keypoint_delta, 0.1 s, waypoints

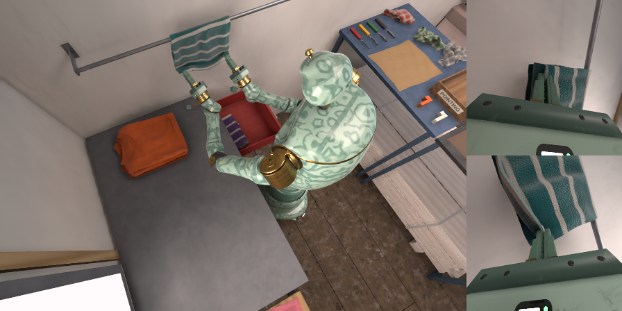R -23 872 852, -61 -51 61, 36 -86 -35, 3. L -220 878 763, -60 -52 61, 35 -85 -38, 3. Base. Camera 1996, 1 93 37, 100 -1 0

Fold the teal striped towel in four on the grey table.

R527423495470532481464537490 L509431485491523511496517505 B500500500
